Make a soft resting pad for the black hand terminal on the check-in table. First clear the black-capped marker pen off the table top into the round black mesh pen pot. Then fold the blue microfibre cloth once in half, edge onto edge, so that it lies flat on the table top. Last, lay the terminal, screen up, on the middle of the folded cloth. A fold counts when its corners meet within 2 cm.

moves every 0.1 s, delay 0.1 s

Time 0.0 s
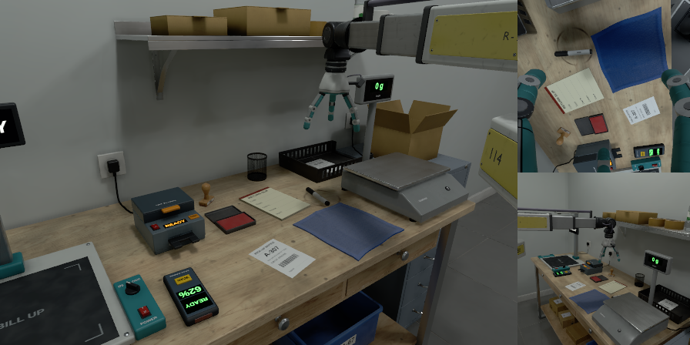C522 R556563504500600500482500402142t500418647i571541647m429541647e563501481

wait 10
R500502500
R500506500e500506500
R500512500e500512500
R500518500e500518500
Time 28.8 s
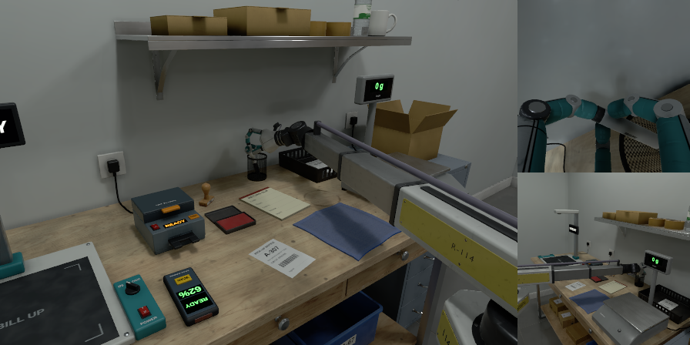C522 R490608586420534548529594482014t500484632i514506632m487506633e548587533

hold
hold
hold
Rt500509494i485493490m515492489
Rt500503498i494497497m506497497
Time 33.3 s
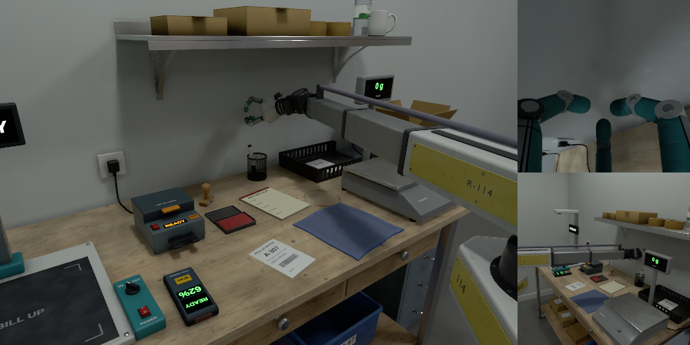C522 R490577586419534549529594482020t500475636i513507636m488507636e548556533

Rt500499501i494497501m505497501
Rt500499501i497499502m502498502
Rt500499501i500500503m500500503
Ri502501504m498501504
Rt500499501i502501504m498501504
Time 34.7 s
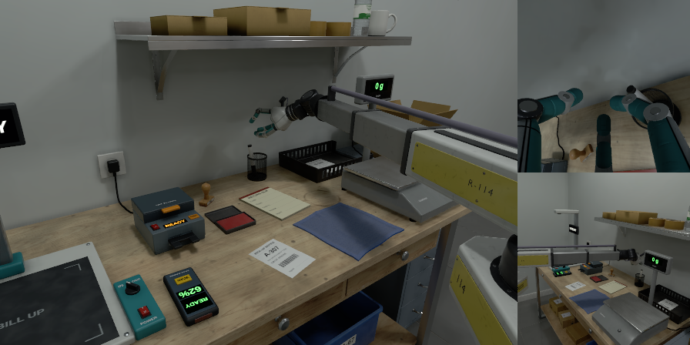C522 R504588569425553540557582500031t500463647i515509646m485509646e557556521

R532522466504490482500
R533522467503489482500
R534521467503489483500
R535520468502490484500
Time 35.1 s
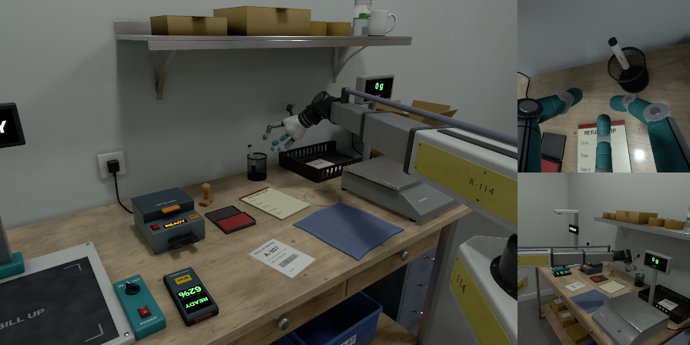C522 R519598554435569532575564515031t500463647i515509646m485509646e565555511

R536520468501491484500
R536519469501491484500
R536517469501490484500
R537516469500490485500
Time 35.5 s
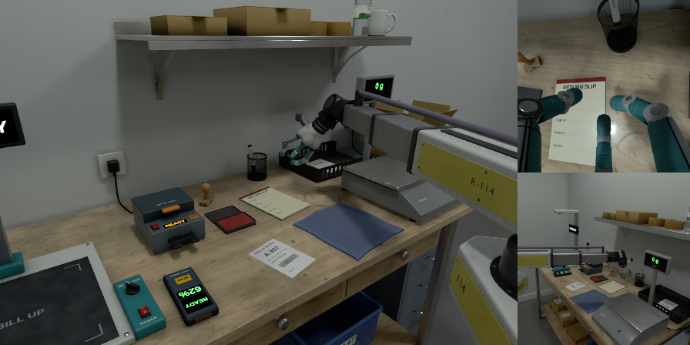C522 R535606541449582526585545528031t500463647i515509646m485509646e572556501

R539514469499491485500
R539513469498492486500
R539512468497492486500
R539511469497491486500
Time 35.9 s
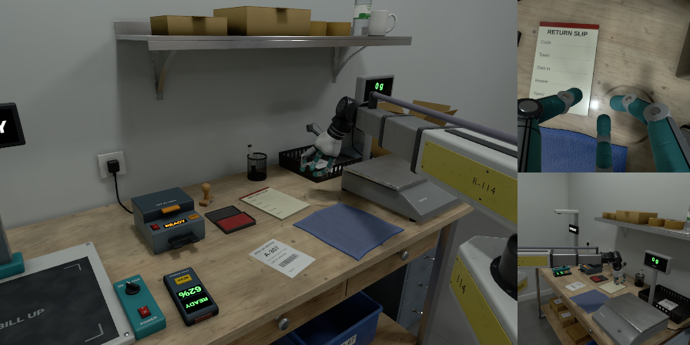C522 R552612527464592518588527539031t500463647i515509646m485509646e580556491

R540510469497492486500
R540508469496492487500
R539507468496492487500
R539506468495493487500
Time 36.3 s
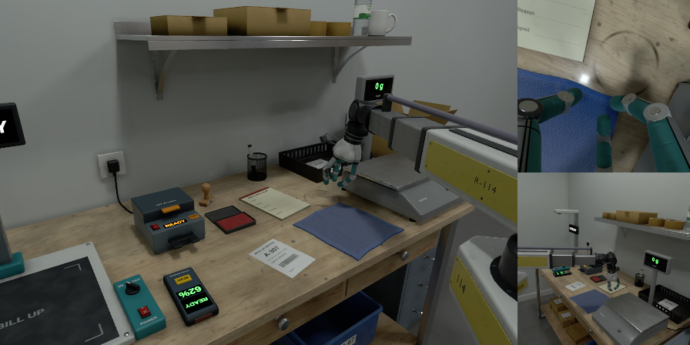C522 R570616513481598510586512549031t500463647i515509646m485509646e586556482

R539504468495494488500
R536503471495494489500
R530502475495495491500
R521501483496497493500
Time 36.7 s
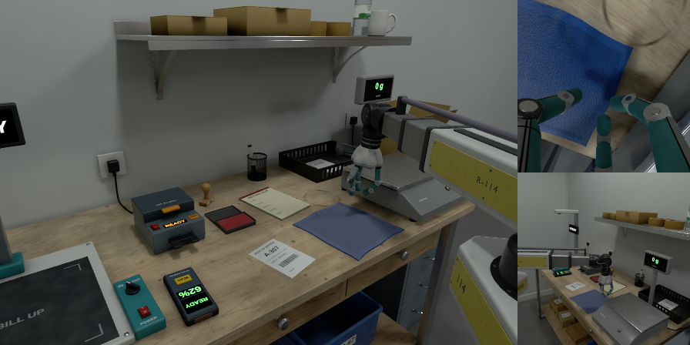C522 R588617499497600501583502556031t500463647i515509646m485509646e592556474

R513500490498498496500
R505500495499499498500
hold
hold
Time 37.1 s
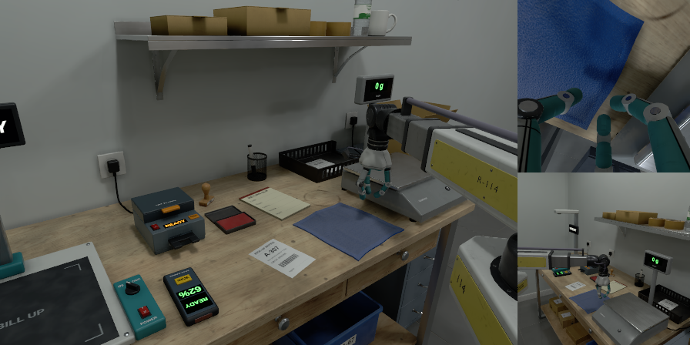C522 R590617497500600500582500557031t500463647i515509646m485509646e593556473

hold
R500500500
R500505500e500505500
R500513500e500513500
R500521500e500519500
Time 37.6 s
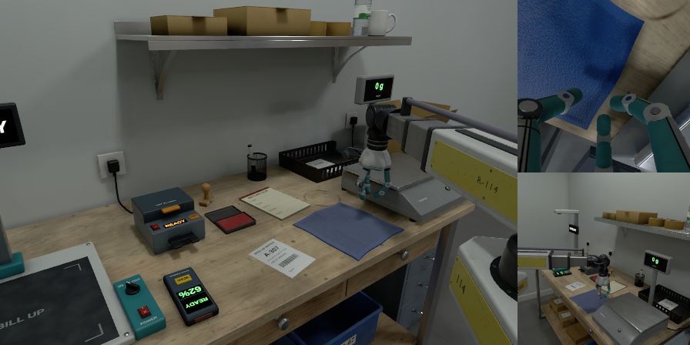C522 R590619497500600500582500557031t500463647i515509646m485509646e593558473

R500526500e500522500
R500529500e500523500
R500528500e500522500
R500527500e500522500
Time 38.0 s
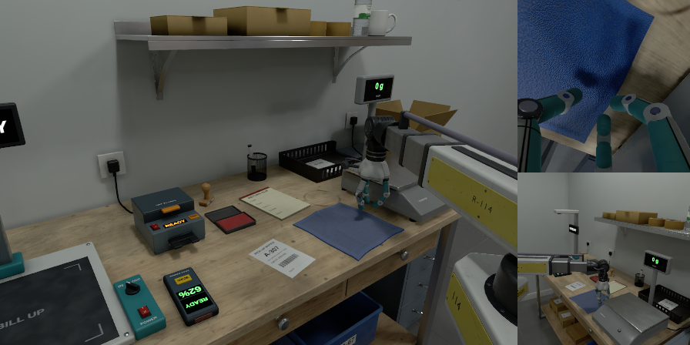C522 R590628497500600500582500557031t500463647i515509646m485509646e593568473

R500522500e500522500
R500513500
hold
hold
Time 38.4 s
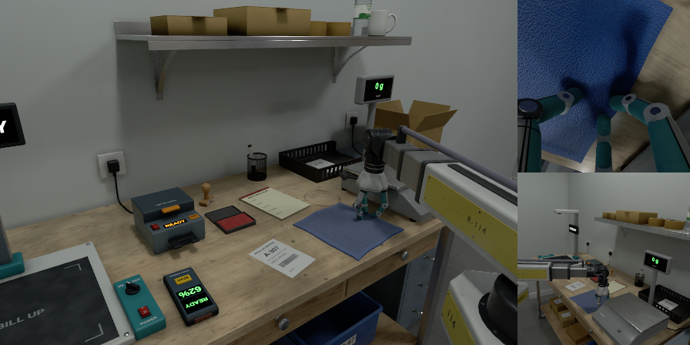C522 R590636497500600500582500557031t500463646i514509646m486508646e593574473

hold
hold
Rt500505500
Rt500508504
Rt500512501
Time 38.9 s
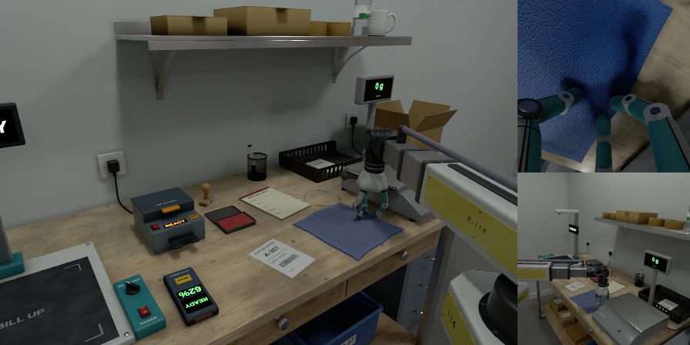C522 R590635497500600500582500557029t500465647i514509646m486508646e593574473

Rt500515499
Rt500518497
Rt500517497
R501500501t500516496
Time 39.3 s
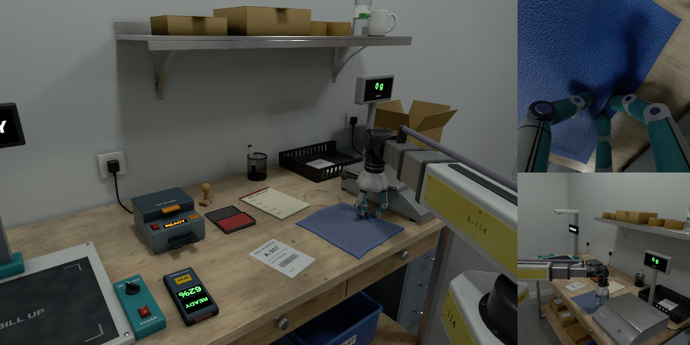C522 R590635497499600500582501557018t500482647i514508646m486508646e593574473

Rt500517495
Rt500515494
hold
hold
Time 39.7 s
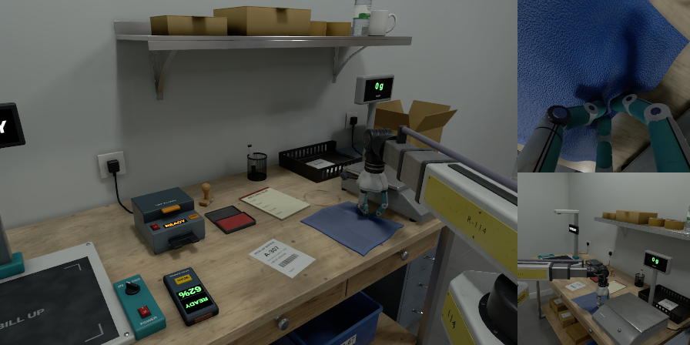C522 R590635497500600500582500557009t500496643i514510646m486510646e593574473

hold
R500497501e500497500
R500491501e500491501
R500487500e500487500
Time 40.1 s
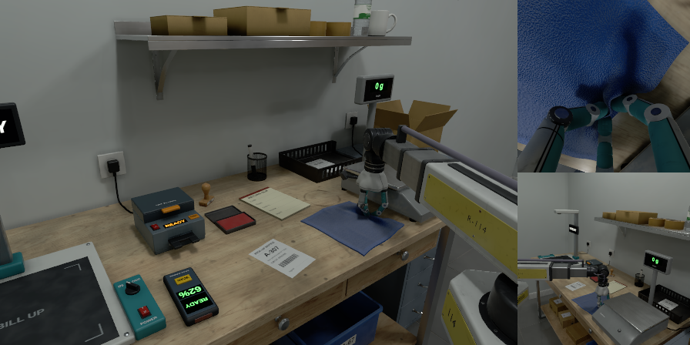C522 R590634497500600500582500557010t500498643i515511647m485510647e593572473

R500488499e500488500
hold
hold
hold
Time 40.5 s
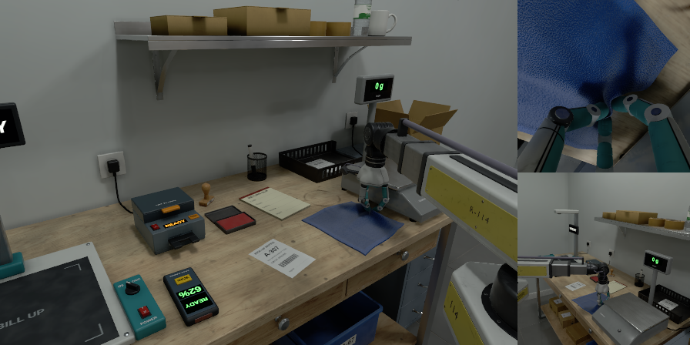C522 R590631497500600500582500557009t500498643i515511647m485511647e593569473

hold
R498500499502500498500
R496499497504500495500
R490498492507500491500
R485496488510500488500
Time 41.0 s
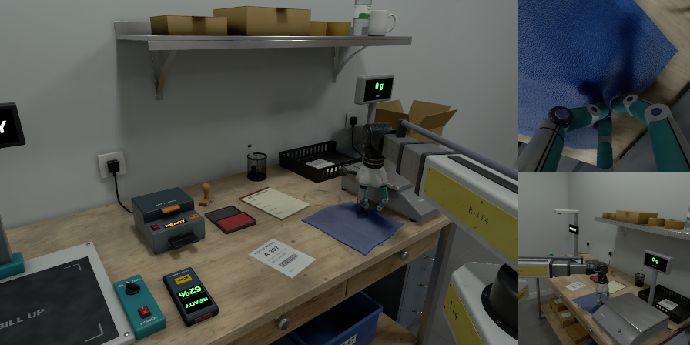C522 R589631496505600504582494557009t500498642i515511647m485511647e588569468

R479494483511500486500
R475492480511500486500
R472492478509500489500
R472493477506500492500
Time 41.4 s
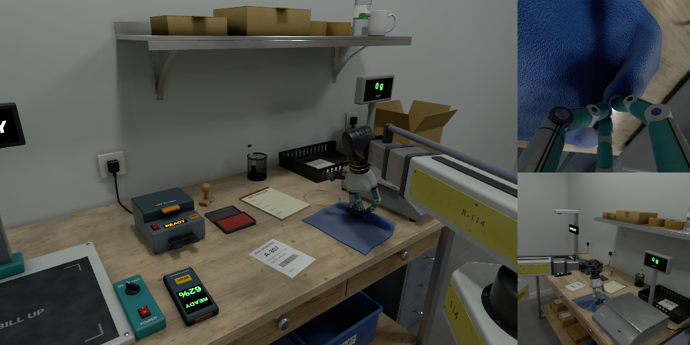C522 R580628489525595520578469554009t500499642i515511647m485511647e570569452

R474495479504500495500
R477497482503500497500
R484498488
R490499493
